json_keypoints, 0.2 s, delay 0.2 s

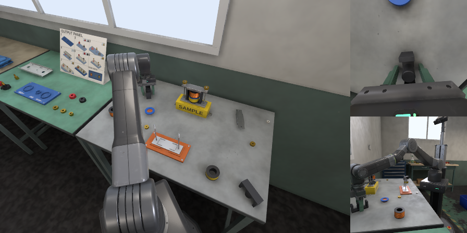R 750 -272 815, 0 0 -100, 32 95 0, 53. Base. Head -27 47. Camera -95 -37 1508, 61 -31 -73, -45 -89 0
{"arm": {"points": [749.8, -271.8, 935.2, 738.0, -306.7, 815.2, 761.7, -237.2, 815.1]}, "base": [0.0, 0.0, 0.000], "head": [-0.470, 0.815]}

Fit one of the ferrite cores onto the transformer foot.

{"arm": {"points": [750.7, -271.8, 932.9, 745.1, -287.6, 812.9, 755.9, -256.0, 812.9]}, "base": [0.2, 0.0, 0.000], "head": [-0.467, 0.814]}
